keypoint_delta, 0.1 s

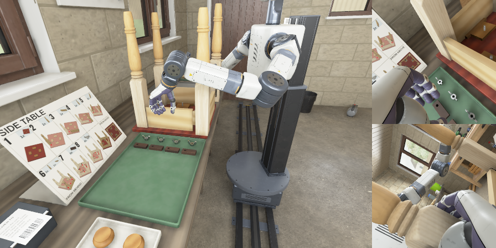R 165 255 1201, 95 -21 -23, -24 -1 -97, 54, tips 15 13 124, 21 82 125, 4 82 125, -13 82 121, -29 81 109. L -88 333 744, 16 98 9, 86 -9 -51, 32, tips 15 -23 124, 21 -70 125, 4 -70 125, -12 -71 121, -28 -73 109. Base. Camera 1284, -2 47 88, 100 3 0

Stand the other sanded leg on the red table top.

R486516483496497486505498516t503537490i499480497m500489498r500495500l500498500 L500500500496501502504500497t500501500m500500500r500499500l500500500 B500500500
